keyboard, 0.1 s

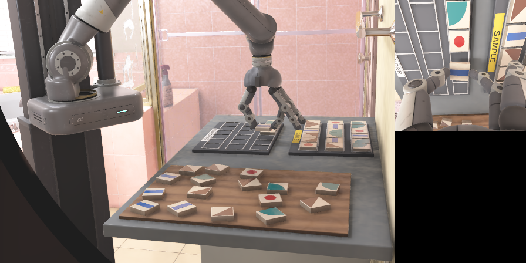R 184 406 1557, 1 100 -1, 93 -2 -36, 43, tips 0 -36 176, 30 111 168, 0 30 178, -30 108 170. Base. Camera 472, -1 26 96, 100 6 0

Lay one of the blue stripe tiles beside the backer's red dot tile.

> d1 f6 w2 q1 x15
